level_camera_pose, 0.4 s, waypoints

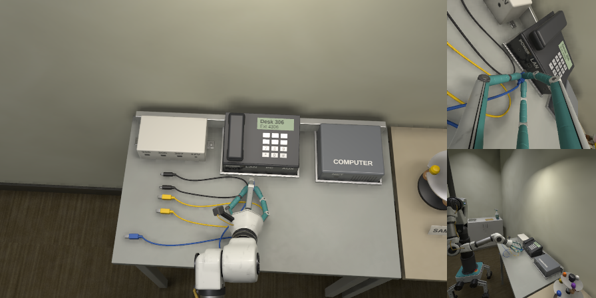R 57 1205 406, 10 59 80, 91 -38 17, 8, tips 0 -7 198, 6 4 200, -11 13 200. Base. Camera 1248, -1 92 40, 100 1 0
R514801352510559580591462517008t500500500i500500500m500500500 B500500500

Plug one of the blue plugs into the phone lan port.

R514801355515556582591461510000t500512496i489495496m512487495
